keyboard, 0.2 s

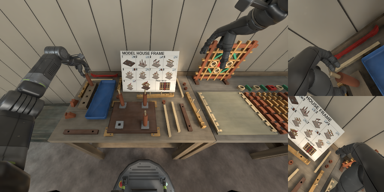R 271 186 365, 0 100 0, -17 0 98, 96, tips 15 -12 123, 23 106 124, 6 106 125, -10 40 66, -21 39 60. L -425 420 585, 0 100 0, 3 0 -100, 42, tips 15 -18 125, 23 -75 125, 6 -75 126, -10 -40 66, -22 -39 59. Base. Head 0 45. Camera 1348, 0 75 66, 100 0 0

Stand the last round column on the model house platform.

L> f13 e1 j1
